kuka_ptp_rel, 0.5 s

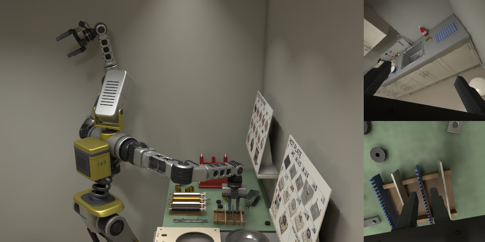R joints 81 94 -91 88 -88 80 -47, 328 -567 902, 0 1 -100, 65 -76 -1, 22. L joints 150 -9 11 43 15 104 119, -21 277 1624, -78 47 -42, 59 31 -75, 110. Torso joints 407. Base. Camera -906 -1544 1806, 65 70 -29, 73 -68 -1

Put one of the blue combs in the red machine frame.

R: PTP_REL {A1 -0.58, A2 -0.15, A3 -0.45, A4 -0.07, A5 0.07, A6 -1.02, A7 0.05}
